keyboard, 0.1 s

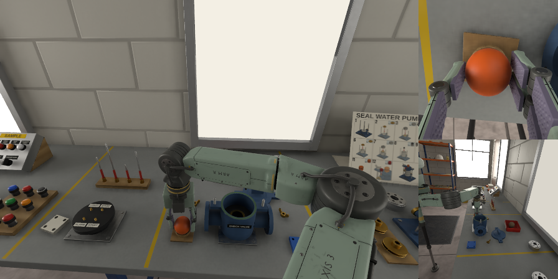R -86 523 405, 0 100 0, 100 0 6, 51. Base. Camera 1367, 0 48 88, 100 0 0

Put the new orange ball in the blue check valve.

> r6 x3
